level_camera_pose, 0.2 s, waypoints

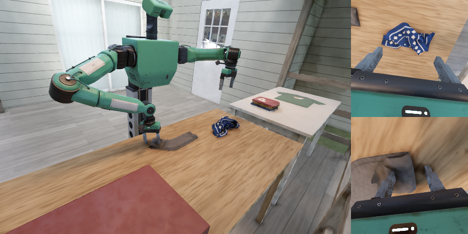R -94 574 831, 14 99 -2, -98 14 11, 63. L 358 300 1115, -1 100 0, 76 1 65, 110. Base. Camera 1391, 3 44 90, 100 -7 0
R476643458514599498402514511063 L589575529499600500576501565110 B500500500

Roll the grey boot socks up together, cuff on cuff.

R476645458514599498402514511063
